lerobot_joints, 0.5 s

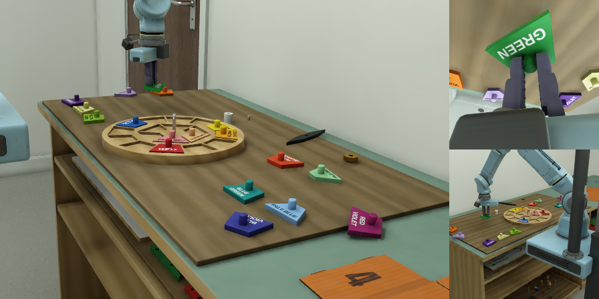R joints -26 42 -13 104 4 41 47, 552 147 852, 1 0 -100, -81 -59 -1, 13. Torso joints 495. Base. Camera -7 -1178 1126, 49 82 -31, 86 -50 4
{"j1.pos": -25.7, "j2.pos": 41.5, "j3.pos": -12.8, "j4.pos": 104.2, "j5.pos": 3.9, "j6.pos": 41.3, "j7.pos": 47.1, "grip.pos": 17, "t1.pos": 494.7, "forward.pos": 0.0, "left.pos": 0.0, "turn_left.pos": 0.0}

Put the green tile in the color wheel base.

{"j1.pos": -8.0, "j2.pos": 38.5, "j3.pos": -1.0, "j4.pos": 109.3, "j5.pos": -8.6, "j6.pos": 37.3, "j7.pos": 9.3, "grip.pos": 1, "t1.pos": 494.8, "forward.pos": 0.0, "left.pos": 0.0, "turn_left.pos": 0.0}
